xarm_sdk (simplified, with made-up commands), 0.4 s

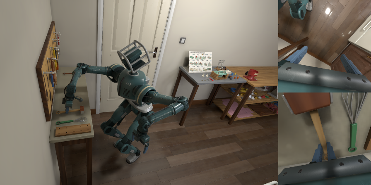R 567 -117 31, 19 -8 -98, 36 93 -1, 15. L 317 471 57, 0 0 -100, 0 100 0, 110. Base. Camera 908 945 961, -61 -58 -54, -75 64 15
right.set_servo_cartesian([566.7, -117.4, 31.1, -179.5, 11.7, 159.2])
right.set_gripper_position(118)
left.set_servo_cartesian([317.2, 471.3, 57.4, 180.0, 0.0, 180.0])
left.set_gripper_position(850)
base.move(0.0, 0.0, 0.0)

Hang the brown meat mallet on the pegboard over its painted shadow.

right.set_servo_cartesian([533.9, -160.2, 89.9, -179.5, 19.2, 159.5])
right.set_gripper_position(0)
left.set_servo_cartesian([317.3, 471.5, 57.7, 180.0, 0.0, 180.0])
